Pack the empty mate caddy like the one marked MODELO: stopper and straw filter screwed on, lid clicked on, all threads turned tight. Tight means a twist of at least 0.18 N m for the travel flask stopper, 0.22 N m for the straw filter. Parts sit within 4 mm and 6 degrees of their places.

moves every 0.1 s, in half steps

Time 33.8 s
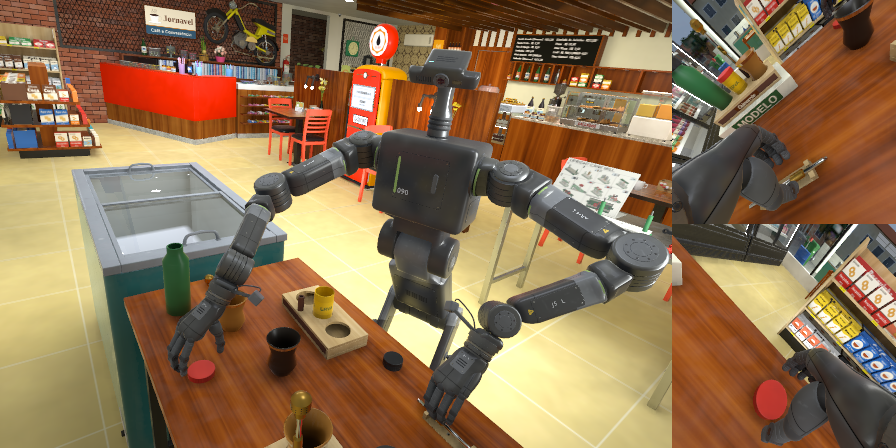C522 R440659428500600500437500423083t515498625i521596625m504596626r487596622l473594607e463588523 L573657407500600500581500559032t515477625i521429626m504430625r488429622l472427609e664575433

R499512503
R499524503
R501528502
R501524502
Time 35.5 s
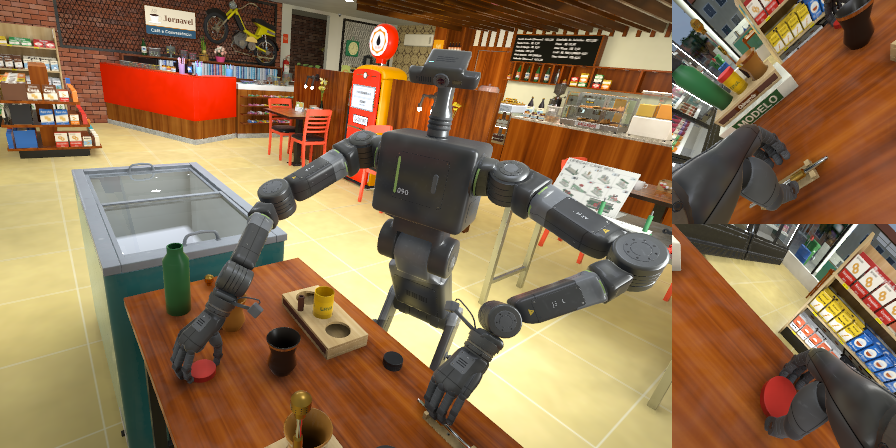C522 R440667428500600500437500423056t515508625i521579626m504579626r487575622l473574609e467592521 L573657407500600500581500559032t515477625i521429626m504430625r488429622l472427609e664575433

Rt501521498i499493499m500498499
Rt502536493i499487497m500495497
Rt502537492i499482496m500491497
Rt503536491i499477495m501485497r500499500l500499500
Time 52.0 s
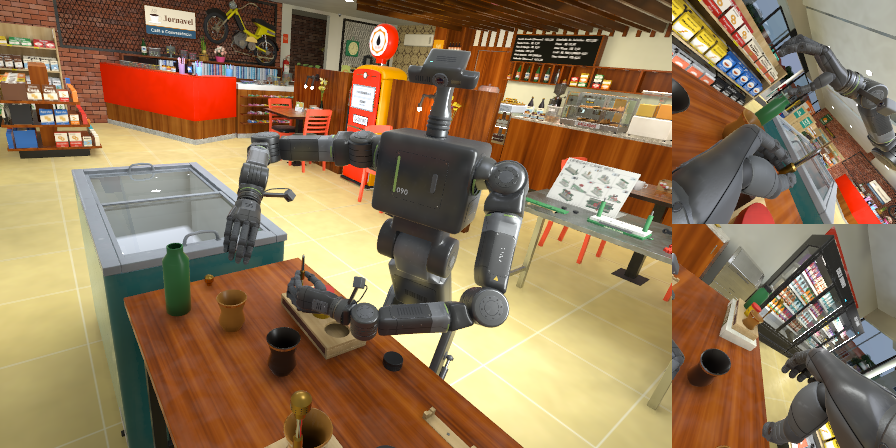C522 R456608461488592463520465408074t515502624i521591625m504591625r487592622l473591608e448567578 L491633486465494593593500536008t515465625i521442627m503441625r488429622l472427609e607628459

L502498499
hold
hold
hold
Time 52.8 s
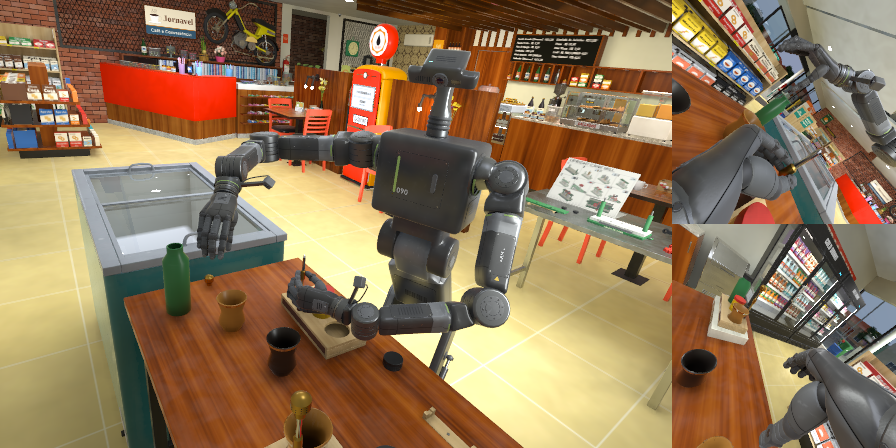C522 R441604460503596471501471404096t515492624i521603625m504602625r487603622l473598605e448566575 L491633486464494593593500536012t515468626i521441627m503440625r488428622l472426609e608627459

R397470499518528457500 Lt500501500i500497500m500498500r500497500l500497500
R400476509517528455500 L504498499t500502500i500497500m500497500r500496500l500496500
R407484523515526455500 L507498489t500507499i500492499m500492500r500492500l500492500
R410490535513526454500 L513500475t500511499i500488499m500487500r500488500l500488500
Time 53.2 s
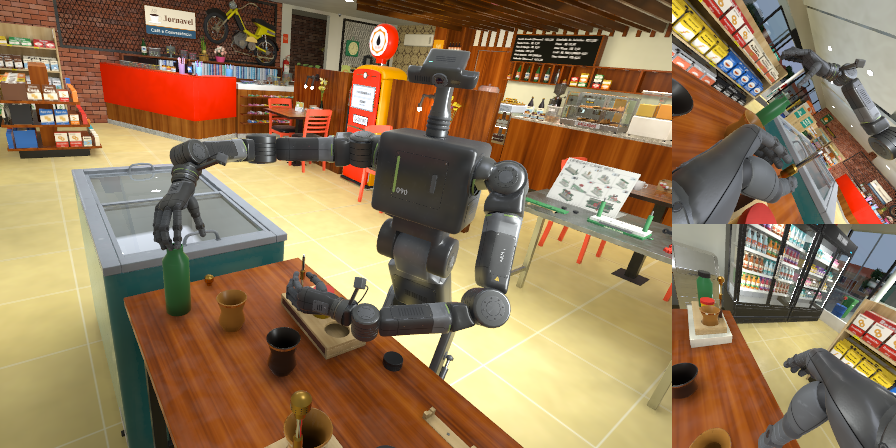C522 R421600464531593480474488404096t515490624i521603625m504603625r487604622l472602603e447566566 L492633484464494593593500536022t515472625i521435626m503434625r488421622l472419609e608627458

R411498549508528453500 L522500457498500501500t500510499i500489499m501489500r500489500l501491500
R412504561503530455500e501502485 L533500445493500498500i500494499m501495500r500495500l501498500
R421520574496534459500e501510508 L553496450477500493500r500501500l500501500
R435538579488536462500e504524532 L569490459462500485500r500503500l500502500
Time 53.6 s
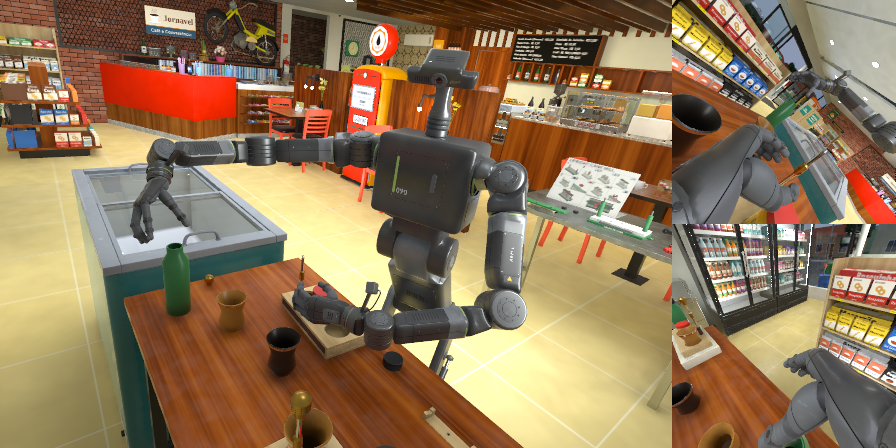C522 R404603477555578469451500413096t515490624i521603625m504603625r487604622l472602603e447567563 L500634473464506593593501536038t515480625i521426625m504426625r488415622l473414609e614624452

R451560585481536468500 L577488465452500482500r500504500l500502500
R465572580479536473500 L578488469452500482500r500504500l500503500
R472580578478538476500 L577490471452502482500r500504500l499503500e567404426
R477580572476536476500e524560555 L576492474452502482500r500504500l499504500
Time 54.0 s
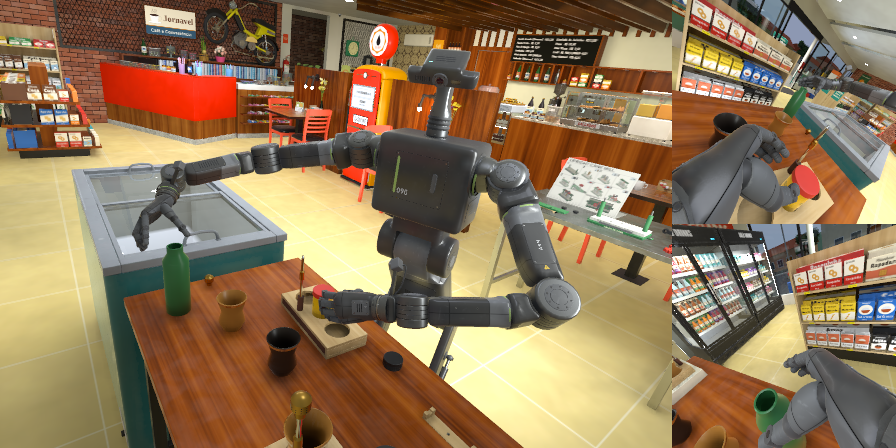C522 R396618493557559442429499429096t515490624i521603625m504603625r487604622l472602603e449576576 L517633466468544584593500536039t515480625i521426625m504426625r488420622l472418609e631607435

R483574560479532479500e525564538 L575492472450502482500r500505500l500504500
R492566540484526484500e524558524 L576492474452502480500r500505500l500505500
R505546515491516490500e519542513 L576494474452500480500r500504500l500504500
R515526493e511530503 L572500475452500482500
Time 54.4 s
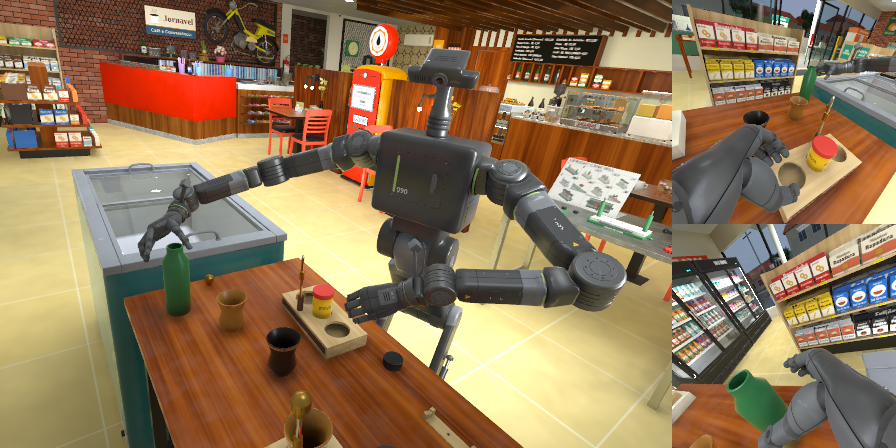C522 R394630499552547428419500441096t515490624i521603625m504603625r487604622l472602603e454588582 L531633461475571565593500535039t515480625i521426625m504426625r488425622l472423609e642586426

R513508488 L566514477450502482500
R506502494500500500500 L561528481450502480500
L553542483450500480500
L550552484452500480500
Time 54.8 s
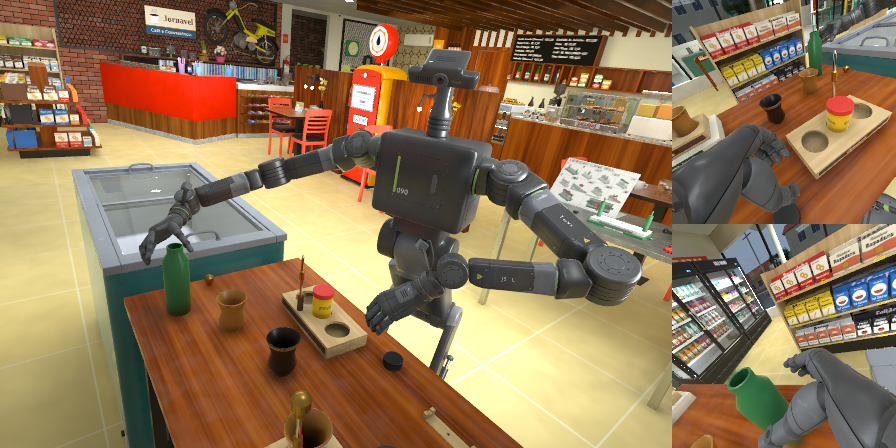C522 R395631498552546428419500442096t515490624i521603625m504603625r487604622l472602603e455590582 L545641454488595530594500535039t515480625i521426625m504426625r488426622l472424609e649583427

L546552485452500482500
L542548487457500484500
L534536489467500488500
L523524493479502492500
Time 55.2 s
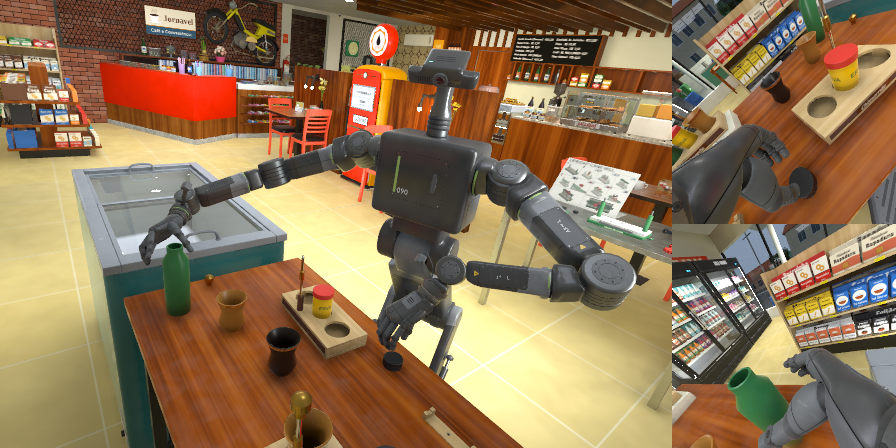C522 R395631498552546428419500442096t515490624i521603625m504603625r487604622l472602603e455590582 L554651451499600503593500535039t515480625i521426625m504426625r488426622l472424609e650587430

L512512498488502495500
hold
hold
hold
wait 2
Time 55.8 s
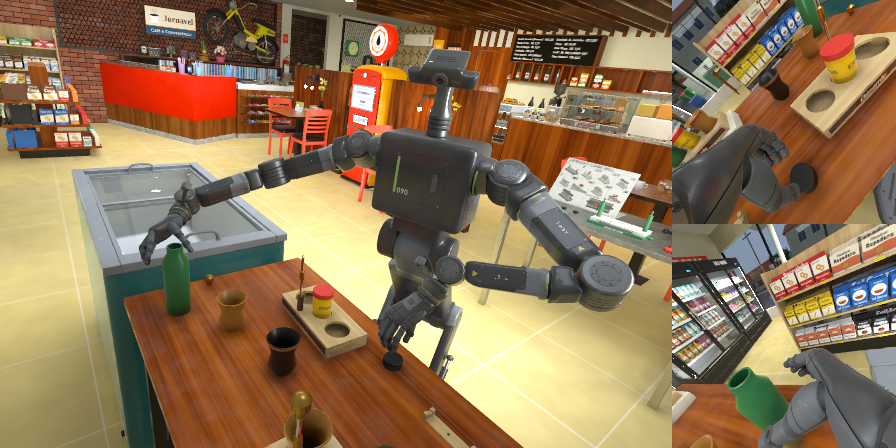C522 R395631498552546428419500442096t515490624i521603625m504603625r487604622l472602603e455590582 L555652451500600500594500535039t515480625i521426625m504426625r488426622l472424609e650589430

L501500497
hold
hold
L502500499
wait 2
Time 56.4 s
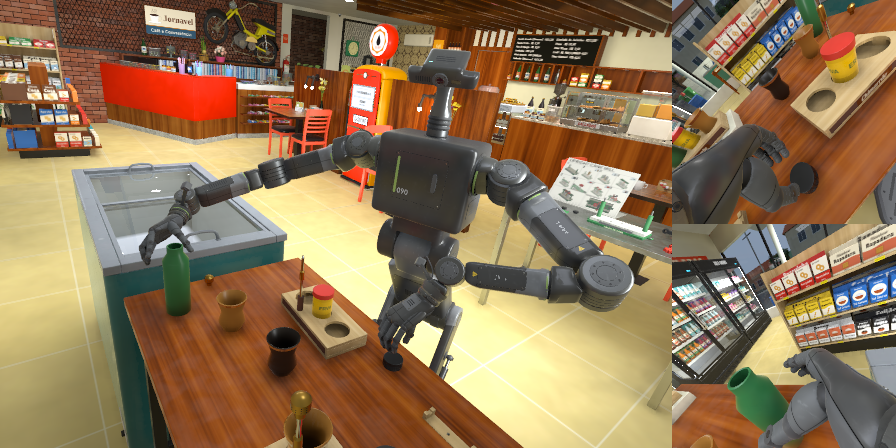C522 R395631498552546428419500442096t515490624i521603625m504603625r487604622l472602603e455590582 L554652450500600500594500535039t515480625i521426625m504426625r488426622l472424609e650589430

R511504488
R521512474e508518498
R529520466e513528494
R528522464e512530490
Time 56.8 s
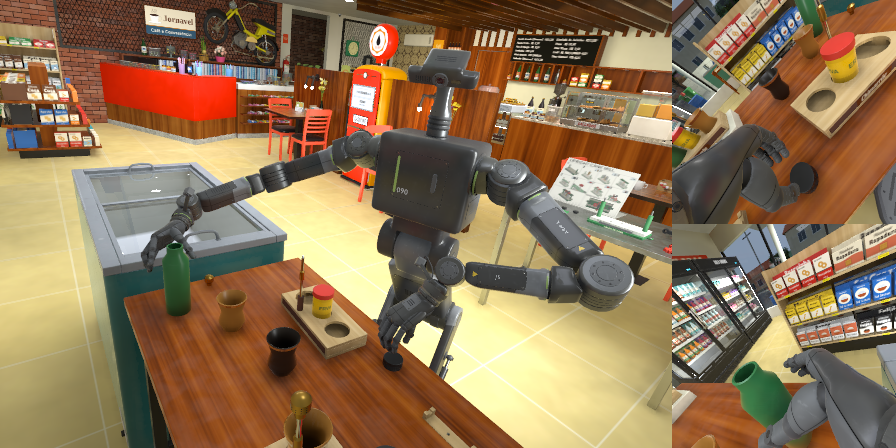C522 R399635493552546428419500441096t515490624i521603625m504603625r487604622l472602603e457593581 L555652450500600500594500535039t515480625i521426625m504426625r488426622l472424609e650589430

R527518466
R522514470
R516510478
R514508485
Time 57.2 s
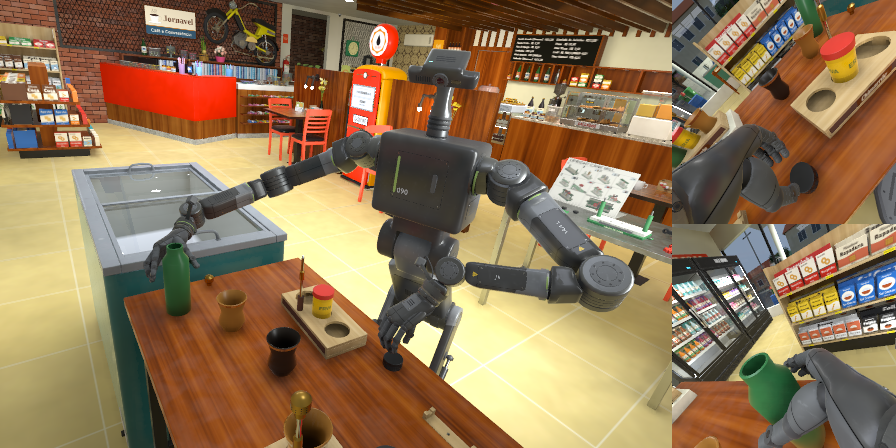C522 R403638487552546428419500442096t515490624i521603625m504603625r487604622l472602603e458597580 L555652450500600500594500535039t515480625i521426625m504426625r488426622l472424609e650589430

R508504493
hold
R502496499
hold
Rt500505500i500497500m500497500r500498500 L502500499t500503500i500497500m500497500r500497500l500497500
Rt500511500i500492500m500491500r500492500l500496502 L503510501t500509500i500491500m500491500r500491500l501494500
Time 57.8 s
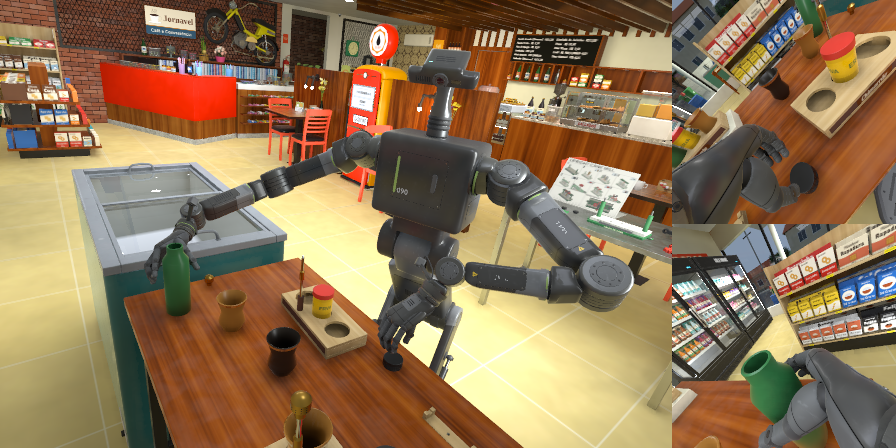C522 R403638486552546428419500442092t515494624i521600626m504602625r487603622l472602603e458597579 L554653450500600500594500535042t515482625i521424625m504424625r488424622l472422609e650589430

Rt500514500i500488500m500488500r500489500l500493503 L503520501501498502500t500514500i500487500m500486500r500487500l500487499
Rt500513500i500488500m500488500r500489500 L503524501t500512500i500488500m500488500r500488500l500489499
Rt500514500i500488500m500488500r500489500l500495502 L503520501
Rt499508500i500488500m500488500r500489500l500493503 L502512499t500503500
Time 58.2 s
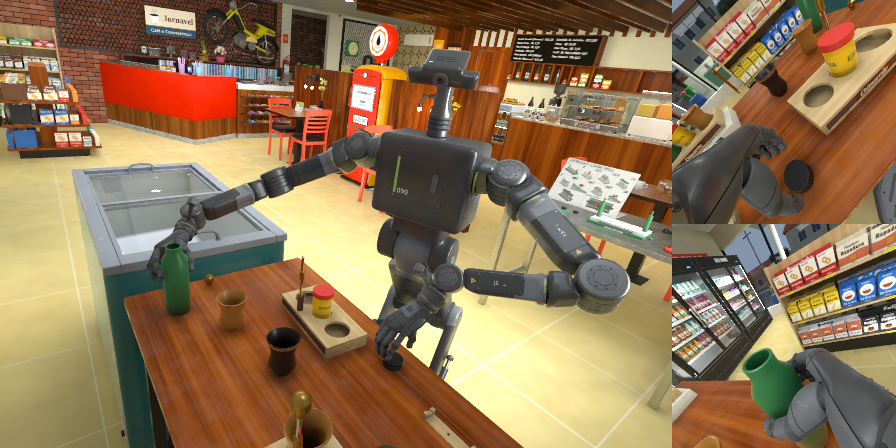C522 R403638486552546428419500442062t516509624i521585625m504586625r487588622l472594607e458597579 L555658451500600500593500536069t515495625i521411625m504411625r487411622l472410608e650591431

Rt499498500i500488500m500488500r500488500l500488503
Rt500514500i500496500m500498500r500495500 Ll500499500
R502496499t502532496i499494499m500499499r500500499
R502484499t504544491i499489499m501496499r500499499
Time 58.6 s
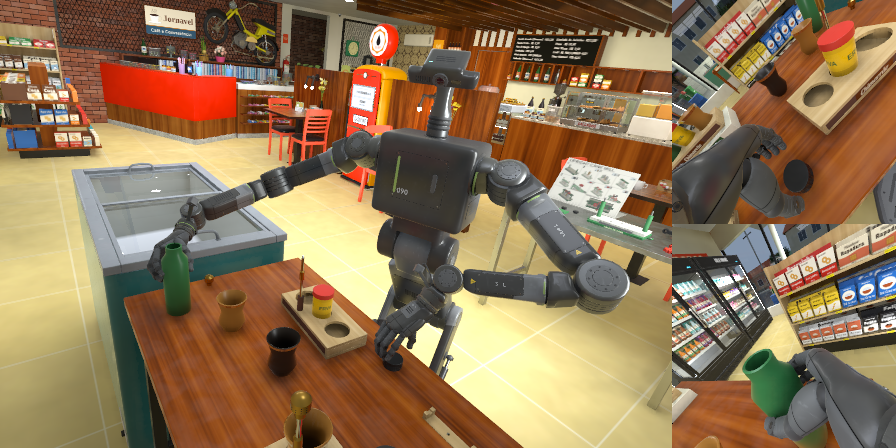C522 R403638486552546428419500442060t516511625i521584625m503586625r487584622l472583609e458597579 L555658450500600500593500536070t515496625i521411625m504411625r487410622l472408608e650591431

R504470499t502539491i499484498m501492498r501495499
R509450489500496500500i500479497m501486498r501494500l500498500
R519438473500492500500
R531430452500484500500
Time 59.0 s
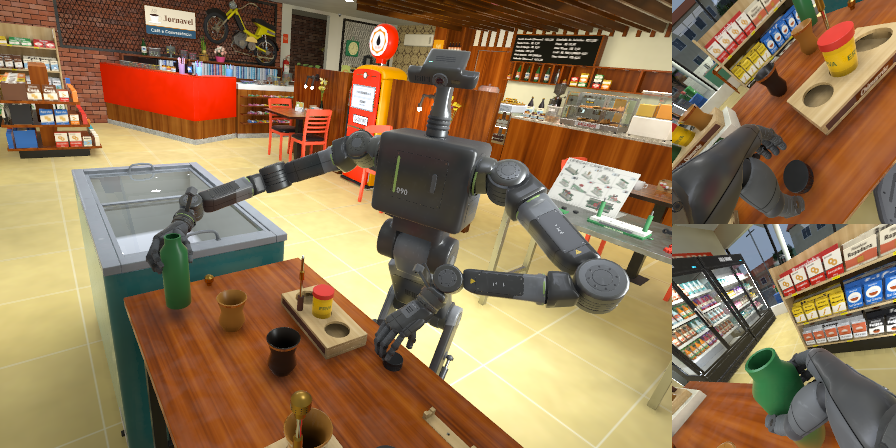C522 R406628483555546430421500438059t516512625i521584625m504586625r487585622l472581609e457593581 L554658450500600500593500536070t515496625i521411625m504411625r487410622l472409608e650591431

R545434435500478500500m501487498
R549434424500476500500
R551434423500476500500
R550432425500476500500
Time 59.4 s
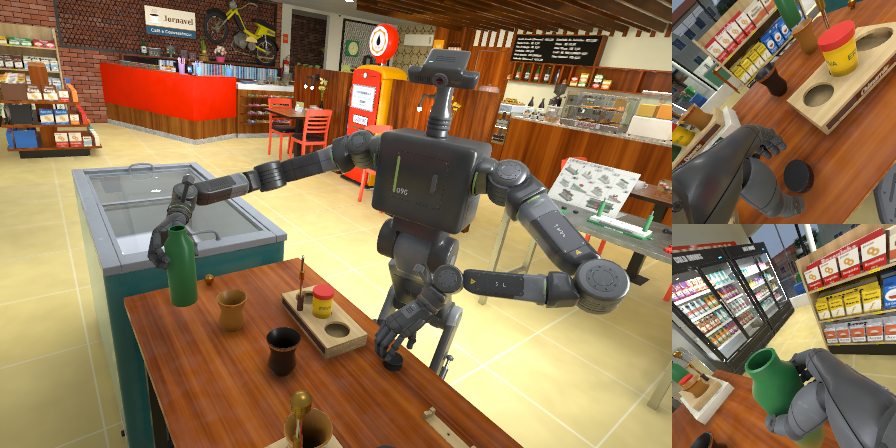C522 R416615467566546441434500425059t516511625i521584625m504586625r487585622l472581609e453590572 L554658450500600500593500536070t515496625i521411625m504411625r487410622l472409608e650591432

R550434425500476500500e487478433
R552434425498476501500e490476428
R554436426498474501500e495476424
R564444429500474500500
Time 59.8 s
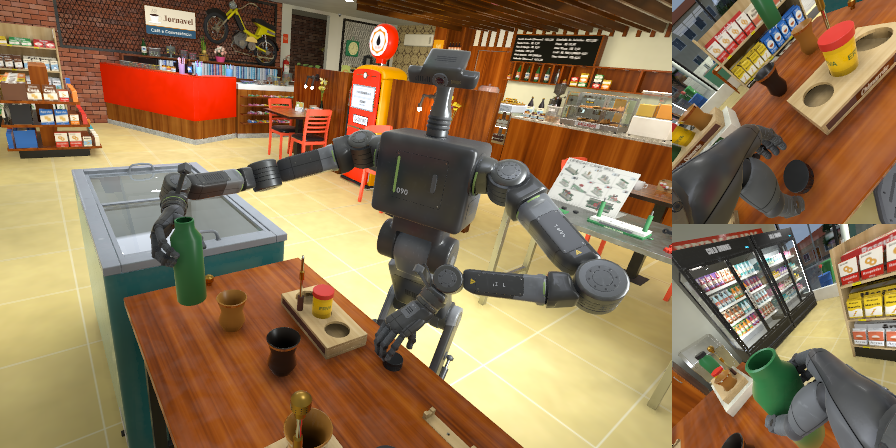C522 R427602451576546455449500414059t516511625i521584625m504586625r487585622l472581609e451585557 L554658450500600500593500536070t515496625i521411625m504411625r487410622l472409608e650591432

R574452435500474500500
R586462441500476500500
R593474449499476503500
R601484462498474501500
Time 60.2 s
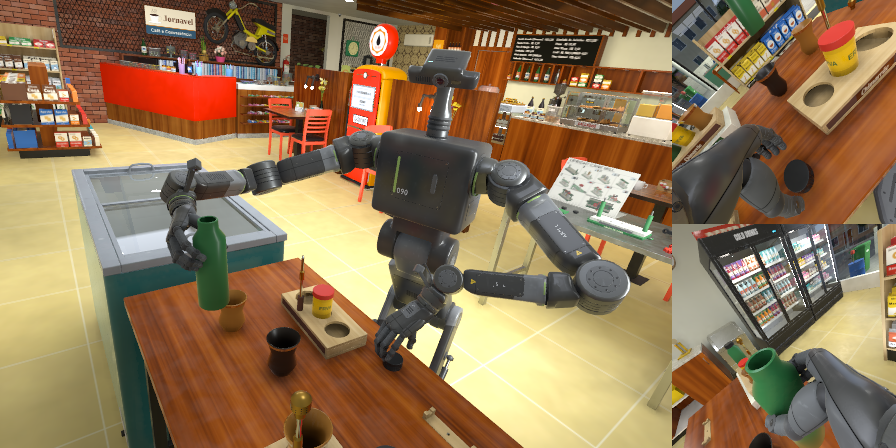C522 R446596439583547470466500406059t516511625i521584625m504586625r487585622l472581609e453584545 L555658450500600500593500536070t515496625i521411625m504411625r487410622l472409608e650591431

R604492471500474500500e510504474
R606498485500476500500e505506484
R606500498500476500500
R604510511500476500500
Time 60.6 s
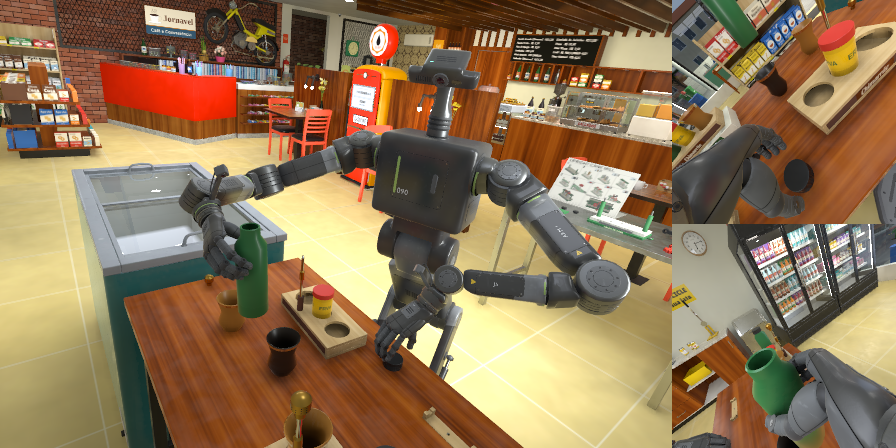C522 R469596437587547486484500401059t516511625i521584625m504586625r487585622l472581609e454586541 L555658450500600500593500536070t515496625i521411625m504411625r487410622l472409608e650591432

R601516520500474500500
R596526532500474500500
R591532542500474500500 L501498502
R583540551500474500500e505526523
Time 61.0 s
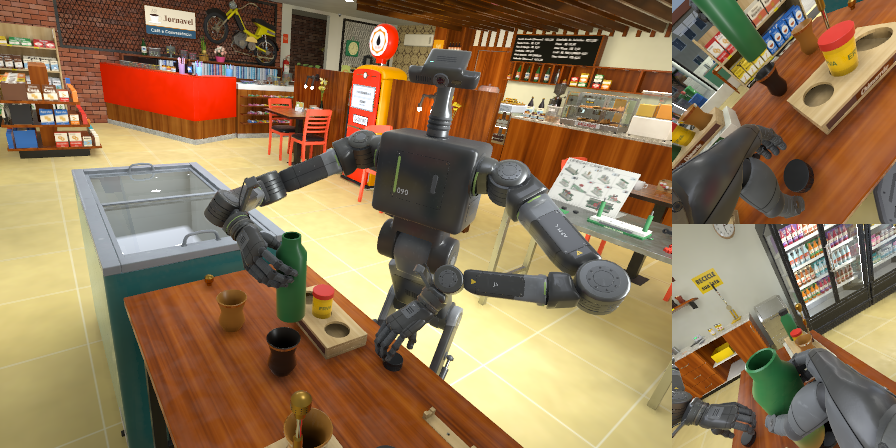C522 R489603445588547503503500400059t516511625i521584625m504586625r487585622l472581609e456592543 L555658450499600500593500536070t515496625i521411625m504411625r487410622l472409608e650591432

R577542557499476498500e504524526
R575544558499476498500e508526525
R578544559500474500500e510526520
R575544558500474500500e510526518
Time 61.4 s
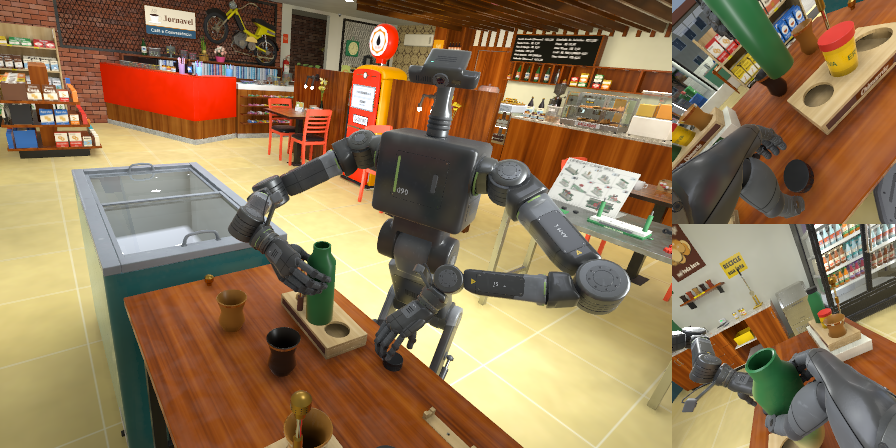C522 R506613458586547519522500402059t516511625i521584625m504586625r487585622l472581609e458597549 L555658450499600500593500536070t515496625i521411625m504411625r487410622l472409608e650591432

R572544555500476500500e511526515
R563542547500480500500e512524513
R549540537500486500500e513520508
R528536523500492500500e510516505
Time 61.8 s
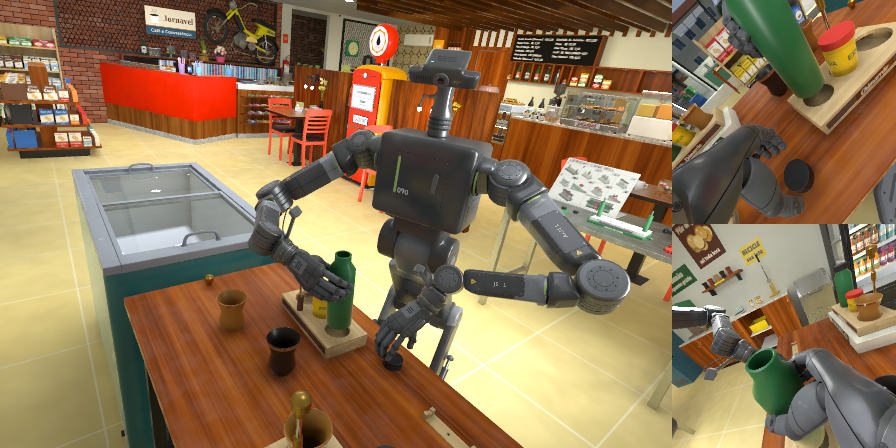C522 R517622466584546530533500406059t516511625i521584625m504586625r487585622l472581609e460602552 L555658450499600500593501536070t515496625i521411625m504411625r487410622l472409608e650591431

R512530511500496500500
R501516504
hold
R500496500
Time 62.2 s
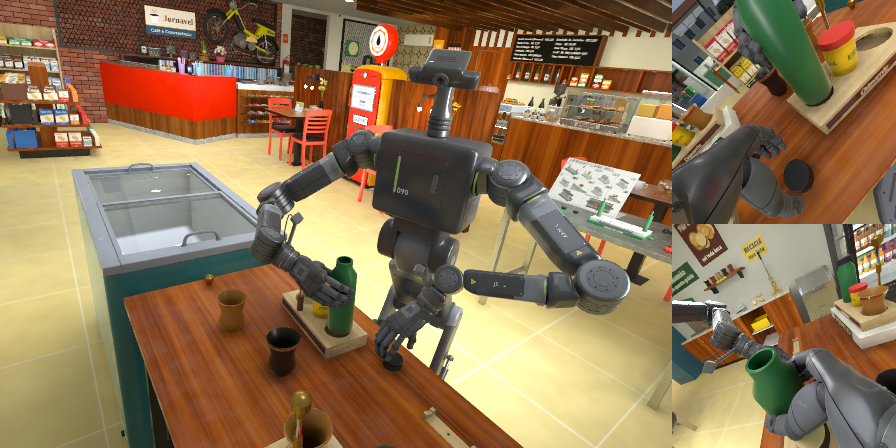C522 R518626468583546531535500406059t516511625i521584625m504586625r487585622l472581609e462604552 L555658450499600500593500536070t515496625i521411625m504411625r487410622l472409608e650591432

hold
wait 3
R499498503 L499496504
hold
hold
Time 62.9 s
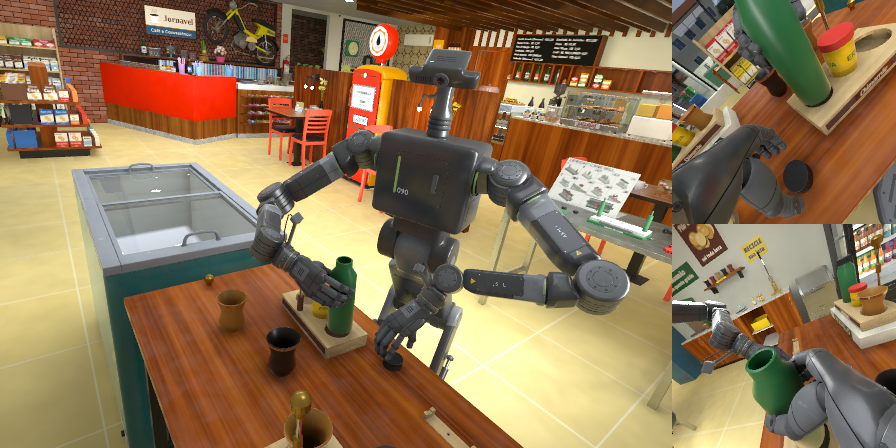C522 R518626468583546531535500406059t516511625i521584625m504586625r487585622l472581609e462604552 L554657451499600500593501536070t515496625i521411625m504411625r487410622l472409608e650592431

hold
R501498502499500503500
R499502504497500505500
R500504506495500506500
R501506508
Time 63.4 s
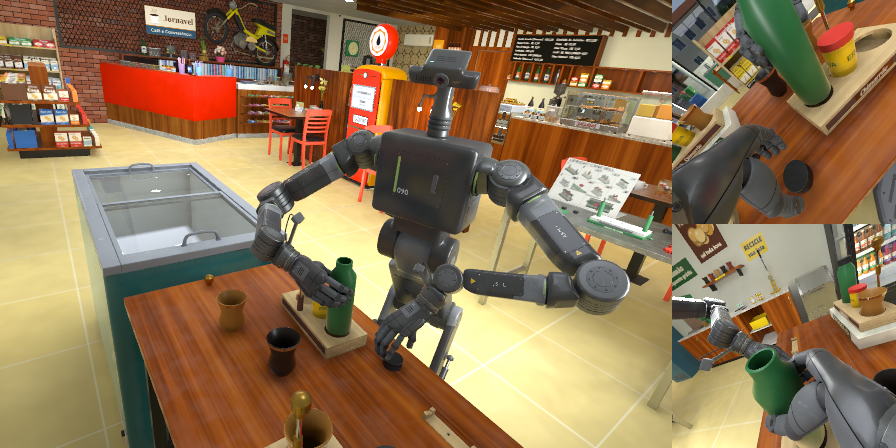C522 R518627468582549530535500406059t516511625i521584625m504586625r487585622l472581609e461604553 L554657451499600500593501536070t515496625i521411625m504411625r487410622l472409608e650592431

R500508506497500503500
R499508504
R499508503499500503500
R501510502
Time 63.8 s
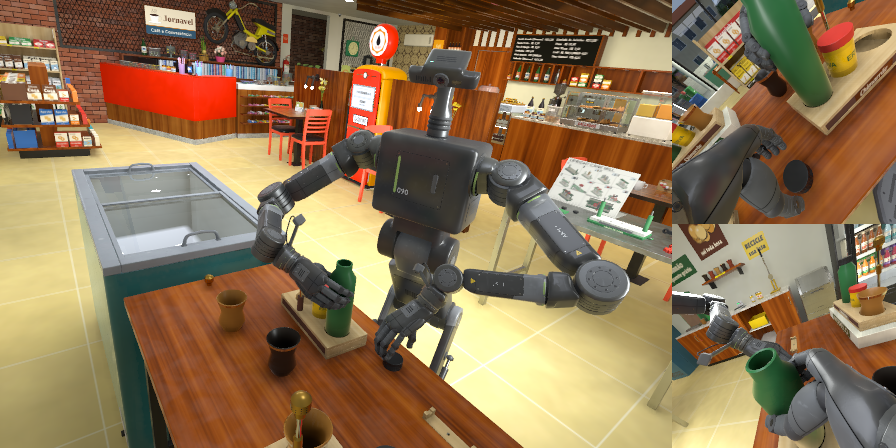C522 R518630469581551530535499406059t516511625i521584625m504586625r487585622l472581609e462605554 L554657451499600500593501536070t515496625i521411625m504411625r487410622l472409608e650592431

R501510502
R501508502
R501508502
R503508501
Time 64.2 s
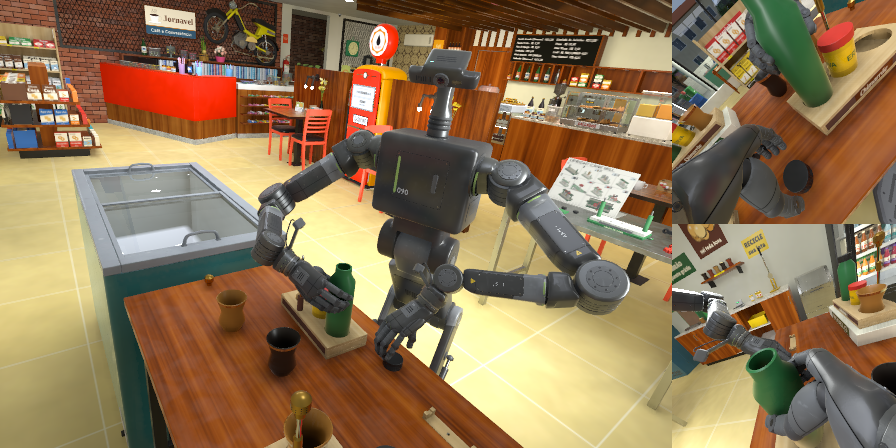C522 R518632469581551530535499406059t516512625i522584625m504586625r487585622l472581609e462605554 L554657451499600500593501536070t515496625i521411625m504411625r487410622l472409608e650592431

R501508502
R500508500
R500508500
R501508502
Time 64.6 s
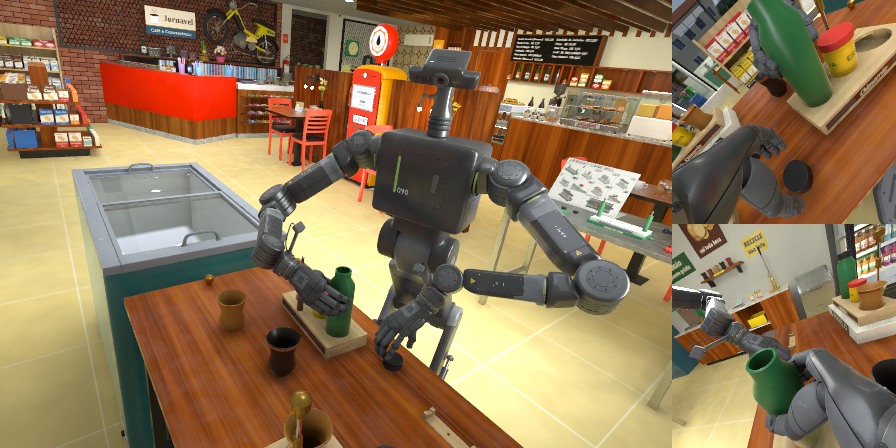C522 R518634469581551530535499406059t516512625i522584625m504586625r487585622l472581609e463606554 L554657451499600500593501536070t515496625i521411625m504411625r487410622l472409608e650592431

R501508502
R501508502
hold
R501496502
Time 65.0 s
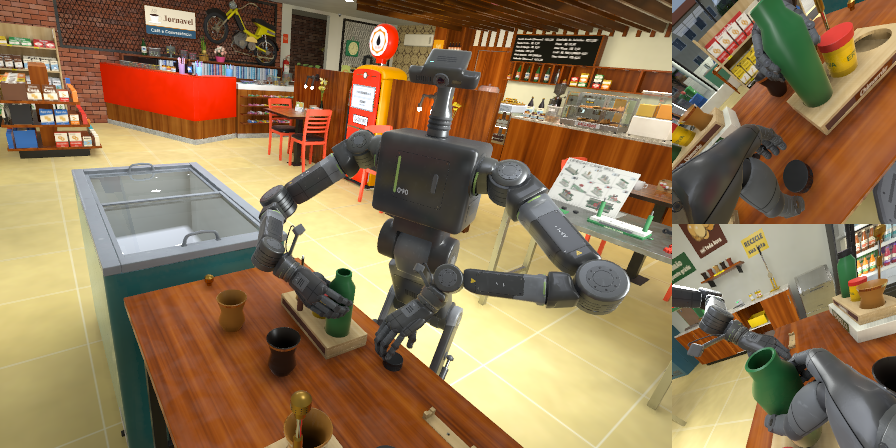C522 R518636469581551529535498406058t517512625i522584625m504586625r487585622l472581609e464607554 L555657451499600500593501536070t515496625i521411625m504411625r487410622l472409608e650592431

hold
hold
hold
hold
hold
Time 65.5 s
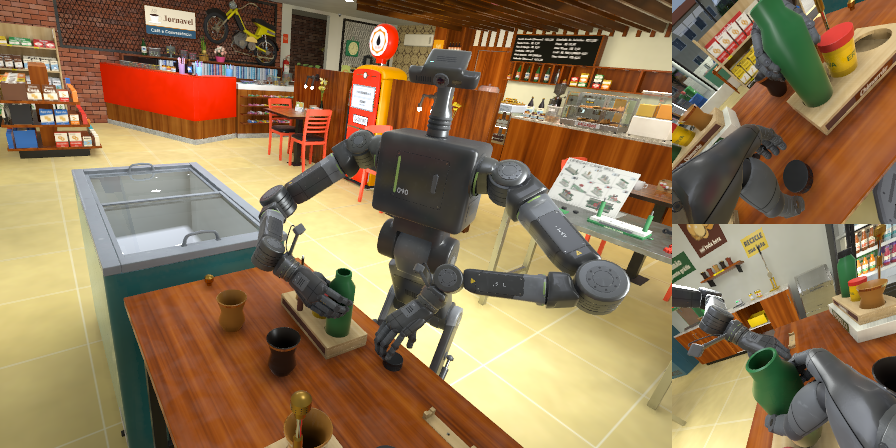C522 R518636469581551530535499406058t516512625i522584625m504586625r487585622l472581609e463607554 L555657451499600500593501536070t515496625i521411625m504411625r487410622l472409608e650592431

R498498501 L501514502
L500530500
L500536500
L501532502
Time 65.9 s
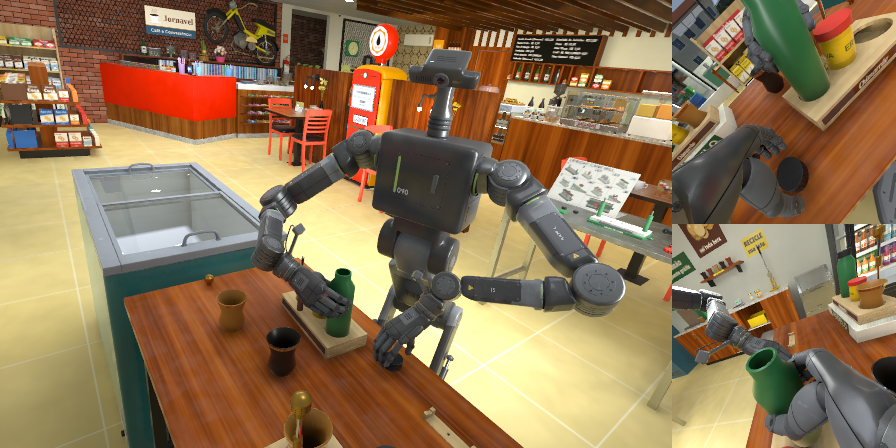C522 R518636469581551530535499406058t516512625i522584625m504586625r487585622l472581609e463607554 L554664450500600500593500536070t515496625i521411625m504411625r487410622l472409608e650594433

L501526502
L501520502
L500510500499500498500
hold
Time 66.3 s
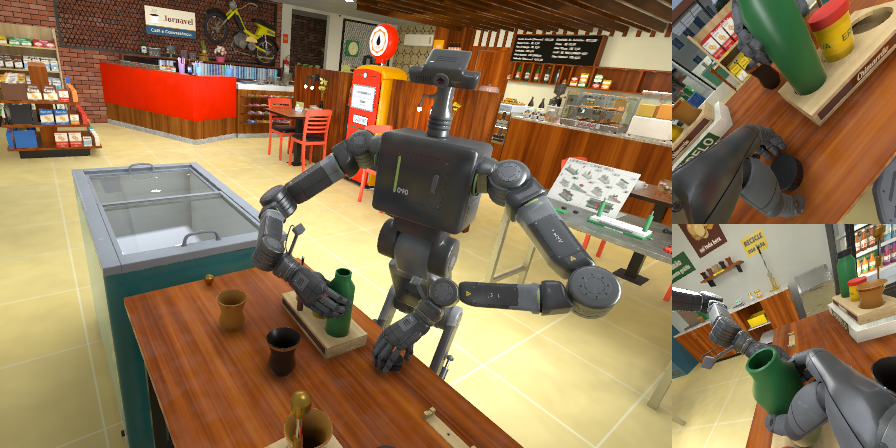C522 R518636469581551530535499406058t516512625i522584625m504586625r487585622l472581609e463607554 L554667451500600500594500535070t515496625i521411625m504411625r487410622l472409608e649596433

hold
hold
Lt500496500i500507500m500506500r500505500l501507501
Lt500490500i500512500m500511500r500511500l501513501
Lt500489500i500513500m500512500r500511500l500513500
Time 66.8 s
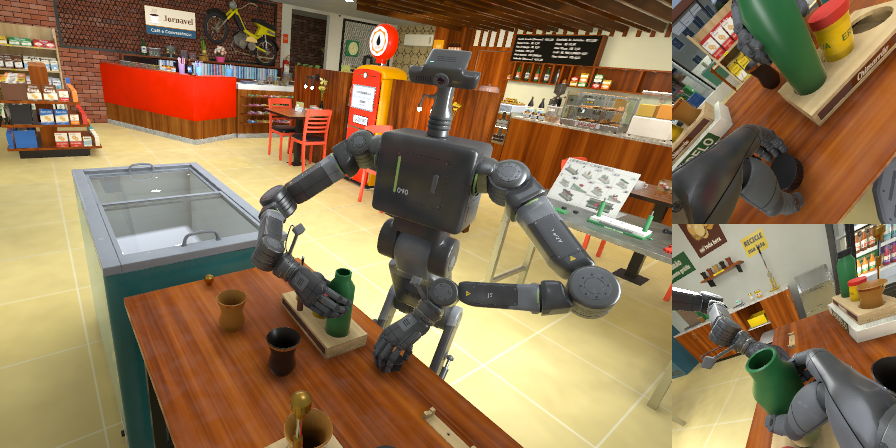C522 R518636469581551530535499406058t516512625i522584625m504586625r487585622l472581609e463607554 L554667451500600500593500535055t515489625i521420625m504419625r487418622l473419610e649596433

Lt500490500i500512500m500512500r500512500l500510500
Lt500490500i500512500m500512500r500512500l500511500
Lt500502500i500499500m500506500
Lt501487498i500504499m500501499r500502500l500501500
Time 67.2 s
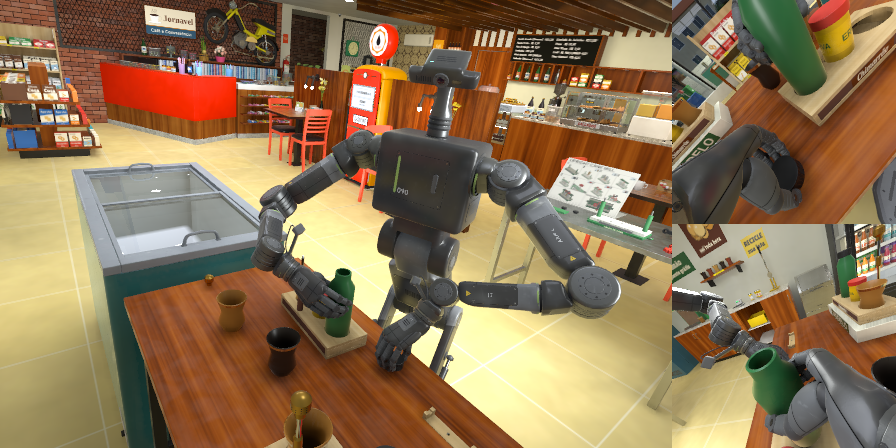C522 R518636469581551530535499406058t516512625i522584625m504586625r487585622l472581609e463607554 L554667451500600500593500536046t515487625i521427625m504427626r488431622l473431610e649596433

Lt502472494i500510498m500503498
Lt503463490i499517496m500507497
Lt502467490i499518495m501510496
Ri498481498m500488498r502494500 Lt503466490i499523494m501515496r500504500l500503500
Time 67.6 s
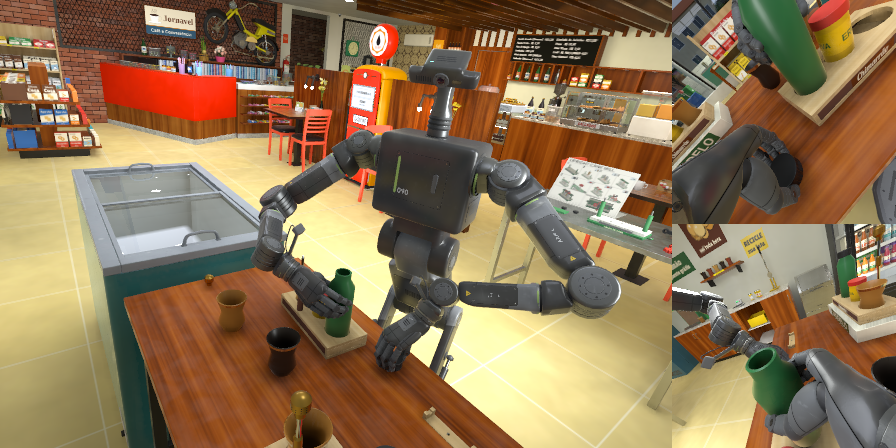C522 R518636469581551530535499406058t516512625i522584625m504586625r487585622l472581609e463607554 L554667451500600500593500536042t515481624i521425625m503424625r487430622l473428610e649596433

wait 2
Lt502466489
R501498502
hold
L501492502
